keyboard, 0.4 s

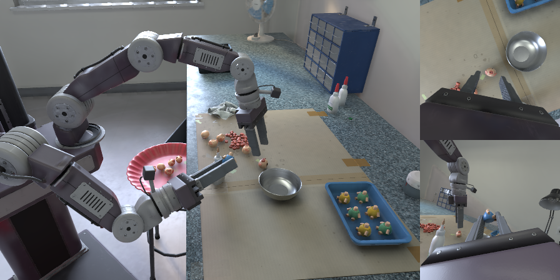R 35 429 561, 85 -24 47, 31 -48 -82, 31. L 148 520 767, 26 96 -7, -50 7 -86, 53. Camera 1361, -1 54 84, 100 2 0

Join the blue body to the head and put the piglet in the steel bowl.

R> x31 L> d3 f16 s1
